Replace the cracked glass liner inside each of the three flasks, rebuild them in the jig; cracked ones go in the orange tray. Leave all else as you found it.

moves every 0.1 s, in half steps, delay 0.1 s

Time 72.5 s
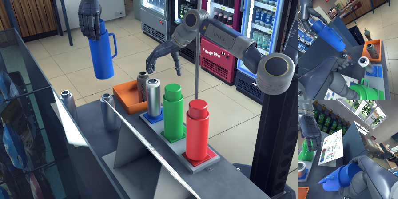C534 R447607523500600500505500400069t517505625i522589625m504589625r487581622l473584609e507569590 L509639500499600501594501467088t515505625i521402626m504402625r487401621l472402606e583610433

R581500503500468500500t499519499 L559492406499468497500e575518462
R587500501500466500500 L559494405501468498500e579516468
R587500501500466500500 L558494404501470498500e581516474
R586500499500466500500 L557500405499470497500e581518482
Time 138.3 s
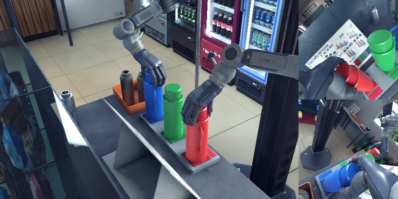C534 R495662525500600501581501442067t514505625i522588625m504588625r488582622l473583609e516604598 L533662459501600499597500523068t515492625i521409625m503410625r488416622l473415609e617604413

R502500501498570499500 L502502501502574501500
R502500501500550500500 L502502501503554499500
R504500502500542500500t506552486m500480496 L501500503503546499500
R504500502499540502500 L499500502500542500500
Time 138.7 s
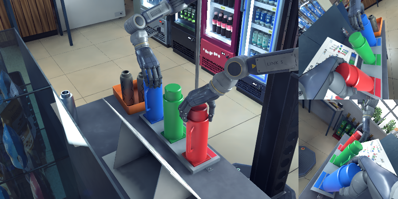C534 R495662524500600500539500408067t514505625i522588625m504588625r488582622l473583609e526609610 L533662459500600500594500466068t515492625i521409625m503409625r488416622l473415609e616581406

R504500502499542502500e524508523 L499502502498544499500e487500503
R504500502500546500500 L501500503500548500500e514562503
R504500502500548500500 L503500504502552501500e521590508
R502500501500548500500 L503500504500554500500e506586514
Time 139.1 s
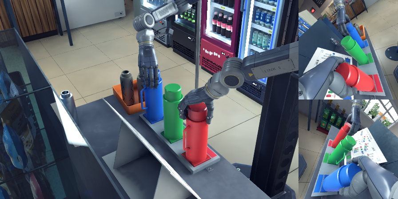C534 R495662525500600500506500400067t515505625i522588625m504588625r488582622l473583609e532611616 L532662459500600499577500437068t516492625i521409625m503410625r488416622l473415609e613580406

R502502501500556500500 L503500504500562500500
R504502502500572500500 L503500504500578500500t503449484
R504502502500584500500 L503502504500592500500e427518526
R504502502500592500500t507552486i498467494r500499500e548570464 L501502503500600500500
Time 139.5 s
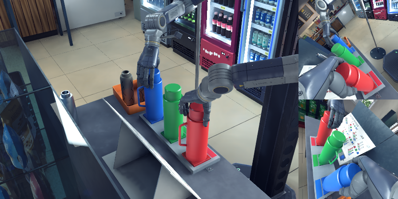C534 R495662524500600500462500407067t515505625i522588625m504588625r488582622l473583609e539615619 L533662459500600500538500408068t516492625i521409625m503410625r488416622l473415609e611593410

R502502501500596500500 L501502503500602500500
R501502503500598500500 L503502504500604500500e398484547
R504502502500596500500 L504500502498600499500
R504500502500586500500e500536420 L502500501498588499500e418474551
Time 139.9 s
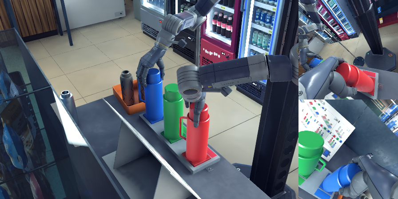C534 R495662524500600500411500455067t517505625i522588625m504587625r488581622l473583609e548631608 L532662459500600501463500407068t515492625i521409625m503410625r488416622l473415609e590592418

R504500502502574501500 L504500502500576500500
R504502502502562501500 L504500500500562500500
R505500503500550500500r500492499 L505500498498548499500t498449484e465488529
R505500503501536498500 L505500498498536499500
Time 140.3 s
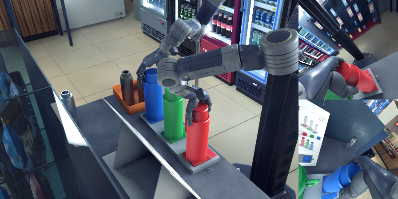C534 R495662524499600499400500509067t513505625i523587625m505588625r488581622l473583609e548637593 L532662460499600501419500442067t520492625i519409625m503411625r488416622l473415609e577588426

R505500503503524499500t510553486r500494499 L504502500500526500500t494449484m502516497
R504500504502514501500t514553486r500495500 L505502498500516500500t490449484i503535496
Rt517553486i496469495 Lt486449484m503515498
R504500504501506498500
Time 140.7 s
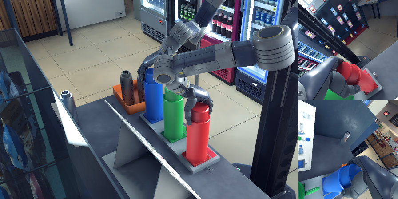C534 R495662524499600500403499526067t507505624i524586625m506588625r487581622l473583609e546637588 L532662460499600501410500456066t527492624i517409625m501413625r488416622l473415609e574587429

Rt519553486i495469495m498479496 Lt484449484m504515498
Rt520554486 L507502499498508499500t483449484
R504500504501508498500t521554485
R504500504501512498500
R504502504501516498500t523554485
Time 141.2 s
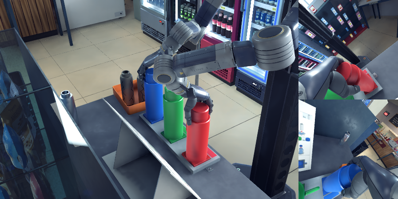C534 R495662524499600500403499526067t508505624i524586625m505588625r487581622l473583609e546637588 L532662460500600500411500455066t526492624i517409625m502413625r488416622l473415609e574587429

R504500504501522498500 Lt483448483i505535495
R504500504499526497500
R504502506498522499500r501492499
R505502507501518498500
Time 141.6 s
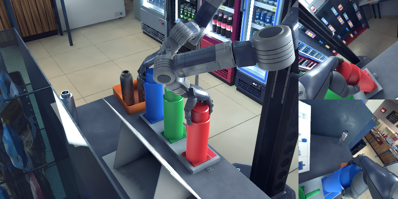C534 R495662524499600500406499533066t507505624i524586625m506588626r487582622l473583609e545637586 L532662460500600500411500455066t526492624i518409625m502412625r488416622l473415609e574587429

Lm505516497
hold
hold
R504502506501512498500t518537495i495478497m499486498r500495499e489494495 Lt488463493i503525499m502510499
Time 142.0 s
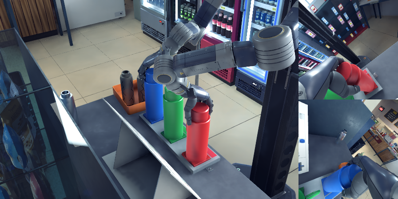C534 R495662524499600500406499535066t506505624i525585625m506588626r488582622l473583609e545637585 L532662460500600500411500454066t526492624i519409625m503412625r488416622l473415609e575587429

Rt505509501i498495500m499497500r500499500 L505502498500510500500t496491500i501505501m500502500
Rt500499500i500501500m500501500r500501500l500501500 Lt500501500i500499500m499499500r500499500l500499500
R504498506499510497500t501498500i500503500m500502500r500503500l500503500 L505498498t499502500i500497500m500498500r500497500l500498500
R504486504499502497500t501498500i499504500m500504500r500504500l500504500 L504482500t499503500i500496500m500496500r500496500
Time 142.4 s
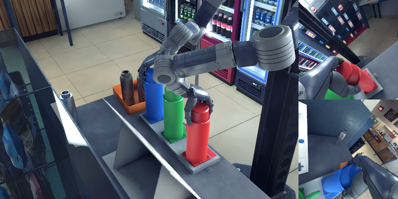C534 R495662524499600500407499537069t505503624i526586625m506589626r488583622l473583609e544637585 L532662460500600501411500455069t527494624i518408625m503412625r488416622l473414609e574587429

R504468502500492500500t503490499i499510500m500511500r500511500l501507499 L502460501t496509499i500492500m501491500r500491500l501496499
R503446499500480500500t506493500i497510500m499509500 L500432504t492516499i501489499m501486500r500487500l500491497e499460493
R502430501500472500500t507498501i496506500m499503500l500504499 L495416515500498500500t491511500i502493500m501491500r500490500
R495420506500466500500t506504501i497498500m499497499l499504499e460470518 L477436545t493503500i502500500m501499500
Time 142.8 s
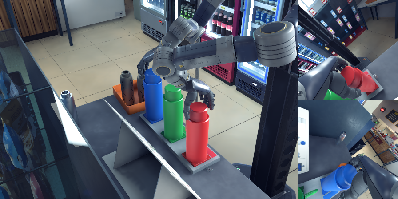C534 R495656524500600500405500530087t508495623i524596625m506598626r488592622l473591609e542635586 L532654460500600501409500458088t523504624i519399625m503402625r488407622l473409608e574582428

R485422512500464500500i499495500m499494499e459464524 L457468577t496496500i501505501
R461444523500464500500t502503500 L446488594498498499500t498496500m500503500l500499500
R440468535500464500500i500499500 L446498598i501500499
R431484539500464500500 L450510595499498502500t499499500i501498498l500498499e448508595
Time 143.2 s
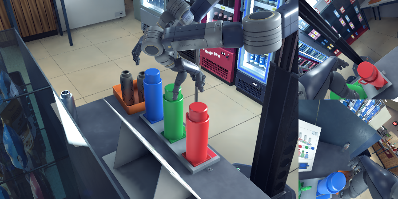C534 R491640527500600500400500504079t514499624i522593625m504594625r488594622l472594607e535629592 L524644474500600500410500457088t516506624i520404627m504401625r488402622l472403606e566579438

R428492540500466500500 L455522585t499495500i501495498m500504500r500504500l500501501e457512599
R428496540500466500500 L473552554501498503500t499494500i500497498m500505500l500505502e474530579
R429496538499464502500 L493578519t500494500i500502499m500505500r500505500l500505502e490542551
R434496534499466502500 L503570499t500494500i500505500m500505500r500505500l500502501e497536532
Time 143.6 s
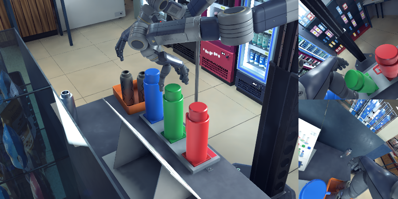C534 R474638536501600500403501477078t515500624i521594625m504593625r488594622l472594607e534624602 L514651492500600500411500455084t515501624i521401625m504404625r488404622l472405607e557583457

R439496532499470502500 L504546497t500494500i500506500m500505500r500505500l500506501
R453496526501478503500 L504522497t500494500i500506500m500505500r500505500l500507501
R470498519502484501500 L504506500500498500500t500500501i500505500m500505500r500505500l500507501
R487498507500492500500 Li500506500m500501500r500505500l500506500
